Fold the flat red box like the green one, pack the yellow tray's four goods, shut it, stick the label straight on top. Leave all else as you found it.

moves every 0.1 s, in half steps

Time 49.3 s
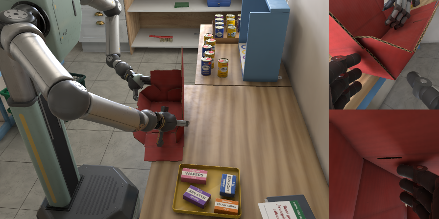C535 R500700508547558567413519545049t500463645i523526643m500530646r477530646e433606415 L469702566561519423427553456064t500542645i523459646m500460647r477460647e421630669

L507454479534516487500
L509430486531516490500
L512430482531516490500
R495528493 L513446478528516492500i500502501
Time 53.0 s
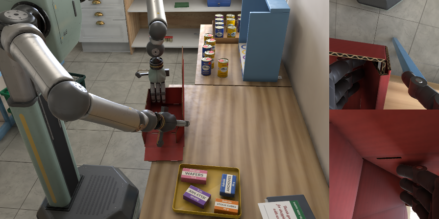C535 R500700508547558566413519545051t500462645i523525643m500530647r477530647e433606415 L481699562500600500501500600051t500534645i523467647m500465647r477457647e478592626

L506500501t500495500
Lt500495500
L500502498t500495500i500501500
Lt500495500
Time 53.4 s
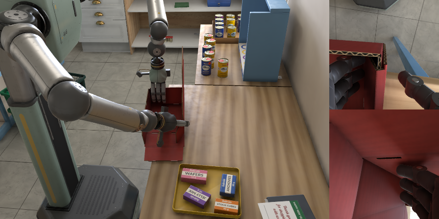C535 R500700508547558566413519545051t500462645i523525643m500530647r477530647e433606415 L482700562500600500505500600046t500529645i523466647m500465647r477457647e478592625

Lt500495500
L500502500t500495500
L502502498t500495500
Lt500495500
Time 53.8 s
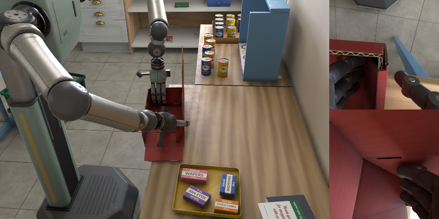C535 R500700508547558566413519545051t500462645i523525643m500530647r477530647e433606415 L482700562500600500505500600042t500524645i523466647m500465647r477457647e478592625

L500500498t500495500
Lt500495500
L500500498t500495500
Lt500495500
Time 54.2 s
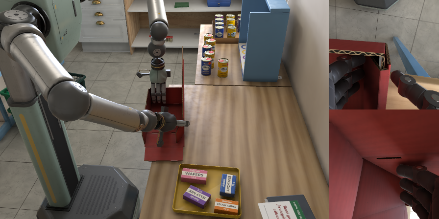C535 R500700508547558566413519545051t500462645i523525643m500530647r477530647e433606415 L482700561500600500505500600035t500518645i523466647m500465647r477457647e478592625

L500502500t500495500
L500502502t500495500
Lt500495500
L500500502t500495500
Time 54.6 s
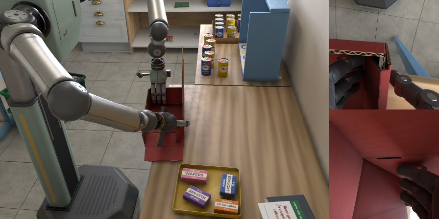C535 R500700508547558566413519545051t500462645i523525643m500530647r477530647e433606415 L482700561500600500505500600031t500513645i523465647m500465647r477457647e478592625

Lt500495500
Lt500495500
Lt500494497i500505499m500504499r500504500
Lt500484491i500511498m500511498r500510499
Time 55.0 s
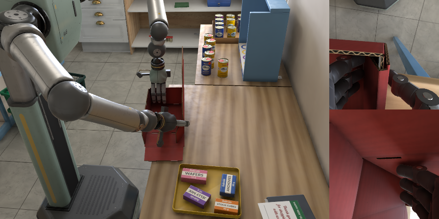C535 R500700508547558566413519545051t500462645i523525643m500530647r477530647e433606415 L482700562500600500505500600027t500509645i523465647m500465647r477457647e478592625

Lt500476484i500517496m500517497r500516498
L501500496t500476484i500516496r500514498
L504498493t500477486i500514497m500512497r500512498
Lt500479489m500508498r500508499
